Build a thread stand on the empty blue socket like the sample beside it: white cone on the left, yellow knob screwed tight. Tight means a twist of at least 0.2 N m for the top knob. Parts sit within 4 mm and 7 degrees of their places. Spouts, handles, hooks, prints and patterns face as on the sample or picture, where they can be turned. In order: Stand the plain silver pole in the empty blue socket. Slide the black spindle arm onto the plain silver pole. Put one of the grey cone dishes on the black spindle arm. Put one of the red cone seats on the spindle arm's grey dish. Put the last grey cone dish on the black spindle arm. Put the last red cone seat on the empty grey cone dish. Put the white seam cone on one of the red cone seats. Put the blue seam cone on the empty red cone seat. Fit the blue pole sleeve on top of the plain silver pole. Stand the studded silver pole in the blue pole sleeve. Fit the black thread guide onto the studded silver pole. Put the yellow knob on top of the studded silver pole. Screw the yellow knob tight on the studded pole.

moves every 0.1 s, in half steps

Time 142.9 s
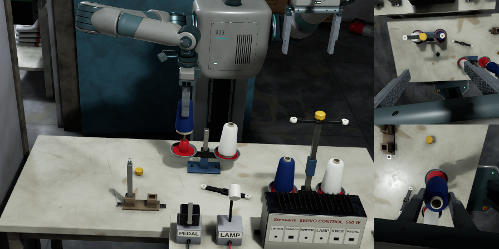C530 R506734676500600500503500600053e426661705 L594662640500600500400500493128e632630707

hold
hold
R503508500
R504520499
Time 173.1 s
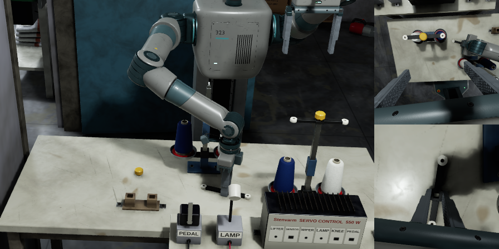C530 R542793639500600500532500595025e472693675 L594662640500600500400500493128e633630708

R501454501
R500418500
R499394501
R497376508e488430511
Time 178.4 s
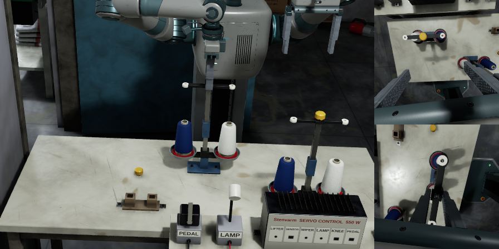C530 R525710675500600500503500600043e444647700 L594662640500600500400500493128e632631707

hold
R501498501
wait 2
R501480501499500501512
R500460503499498501500
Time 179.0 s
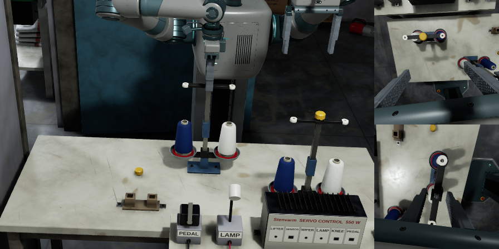C530 R525709675500600500503500600058e444647700 L594662640500600500400500493128e632631707

R490444501500492500500
R475444499500484500500
R454458493500474500500
R440474490500464500500
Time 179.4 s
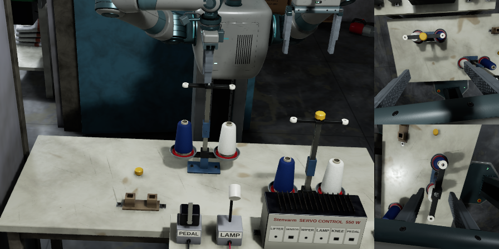C530 R521701675500600500495500600058e442645702 L594662641500600500400500493128e632631707

R428492489500458500500e450530516
R425502489500454500500e447534519
R424510488499454501500
R424514488499454501500
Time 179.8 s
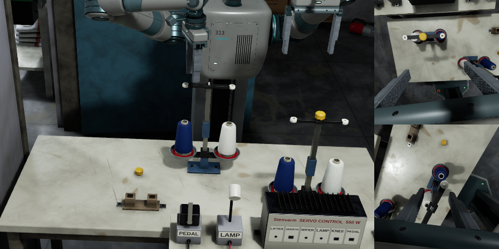C530 R509700672500600500470500595058e433650705 L594662640500600500400500493128e632631707

R424526488499454501500
R427542488500454500500
R433570488501458501500
R440596490501462501500e448568514
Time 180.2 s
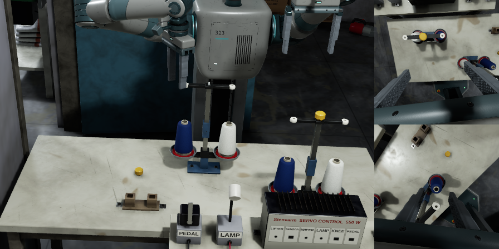C530 R496707670501600500446501584058e423660708 L594662640500600500400500493128e632631707

R444614492500466503500e451572515
R447620492499468501500e454570518
R447620492499468501500e458570519
R447620492500466500500
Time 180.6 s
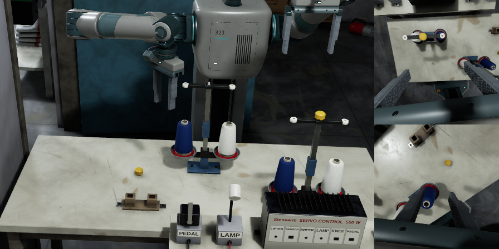C530 R487727668500600500431500572058e415671712 L594662640500600500400500493128e632631707

R447620492500466500500
R448620493500468500500
R447620492499468501500
R447620492499468501500e473554524
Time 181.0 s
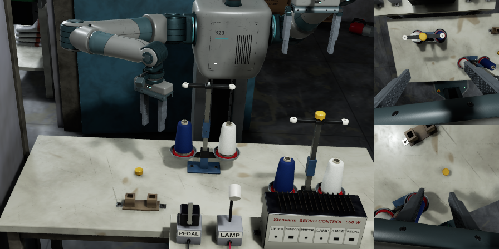C530 R479745666500600500419500559058e409683716 L594662640500600500400500493128e632631707

R449620492499468501500
R452620492500470500500
R459618494500474500500
R466612495499480501500
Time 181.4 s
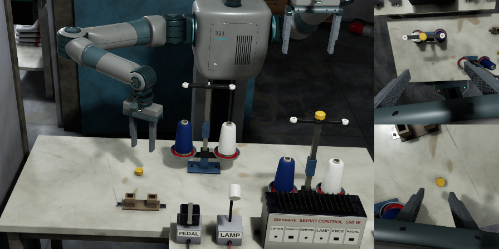C530 R470766665500600500410500543058e405692719 L594661640500600500400500493128e632631707

R479590498497486500500
R489566499
R497536500
hold
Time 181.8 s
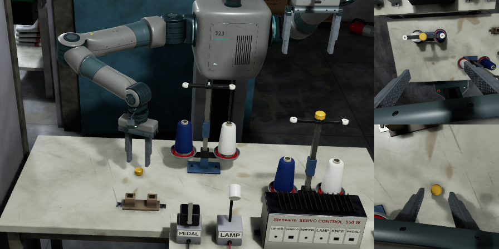C530 R466781664500600500407500536058e404698720 L594662640500600500400500493128e632631707

hold
hold
R503518503
R503538503501500501500
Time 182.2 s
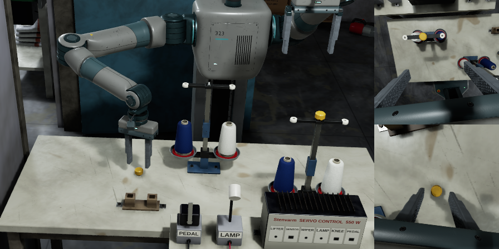C530 R466783664500600499407500536058e404698720 L594662640500600500400500493128e632631707

R503552503e511516485
R503548503e511512485
R503532503e506508492
hold
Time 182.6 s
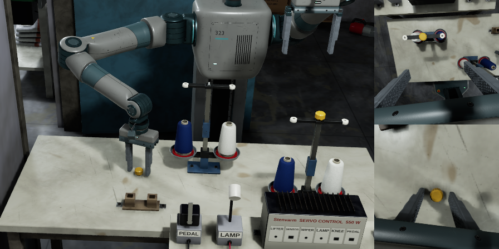C530 R467791664500600500407500536058e405700718 L594662640500600500400500493128e632631707

hold
hold
hold
R501496501500500500460
R501496501500500500460
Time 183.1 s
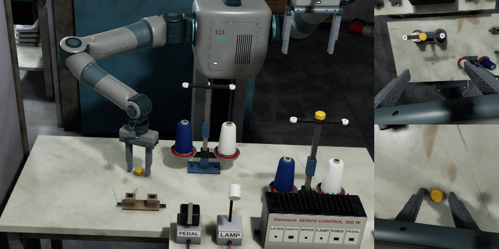C530 R467791664500600500407500536053e406701718 L594662640500600500400500493128e632631707

R501496501500500500460
R501498501500500500471
hold
hold
R503478503
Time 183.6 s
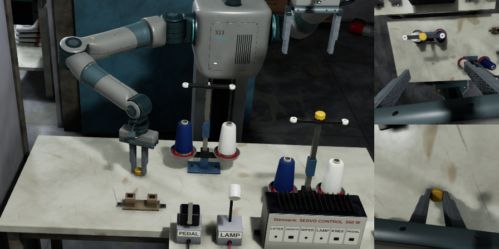C530 R467791664500600500407500536028e406701718 L594662640500600500400500493128e632631707

R504454502
R508418503500496500500
R514392504500492500500
R519374507500488500500
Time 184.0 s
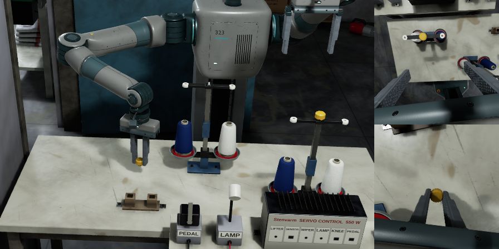C530 R468781664500600500406500534028e405697719 L594662640500600500400500493128e632631707

R525366507500486500500e507448493
R528364507500484500500e512444489
R531364507501482501500e518440484
R532364509501482501500
